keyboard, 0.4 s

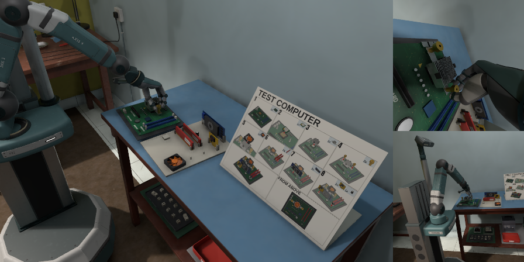R -159 668 1088, 27 92 -27, 70 0 71, 16, tips 15 30 124, 21 63 126, 4 60 126. Base. Camera 735, 0 59 81, 100 0 0

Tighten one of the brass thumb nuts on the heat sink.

> d1 s1 i6 e10 j5 x16 thumb 2 14 -6 index -1 -9 -3 middle 0 -4 -2
